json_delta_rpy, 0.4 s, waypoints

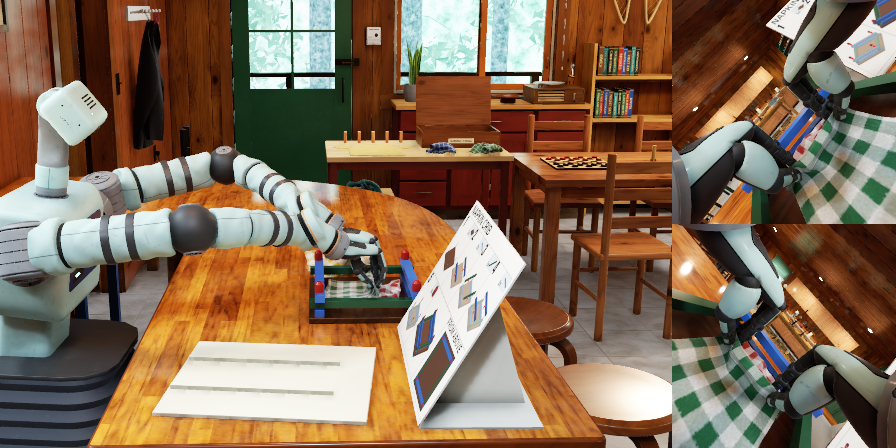R 731 42 1061, 35 10 -93, 89 29 36, 0, tips 14 27 104, 18 40 105, 3 38 105. L 725 128 1060, 36 -7 -93, -92 15 -37, 0, tips 13 -27 105, 18 -39 104, 4 -38 105. Base. Camera 695 -1695 1626, -3 97 -24, 100 3 0

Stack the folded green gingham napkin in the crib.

{"right": {"position": {"x": 21.5, "y": 1.6, "z": -8.6}, "rotation": {"roll": -0.4, "pitch": -1.1, "yaw": 0.4}, "thumb": {"thumb_x": 2.7, "thumb_y": 29.1, "thumb_z": -13.5}, "index": {"index_x": -2.5, "index_y": -17.5, "index_z": -9.8}, "middle": {"middle_x": 1.4, "middle_y": -8.8, "middle_z": -5.3}}, "left": {"position": {"x": 20.7, "y": 3.9, "z": -9.9}, "rotation": {"roll": 0.4, "pitch": -0.7, "yaw": -0.2}, "thumb": {"thumb_x": 2.8, "thumb_y": -29.7, "thumb_z": -13.2}, "index": {"index_x": -3.4, "index_y": 18.9, "index_z": -11.0}, "middle": {"middle_x": 1.0, "middle_y": 9.2, "middle_z": -5.6}}, "base": {"forward": 0.2, "left": -0.2, "turn_left": 0.0}}
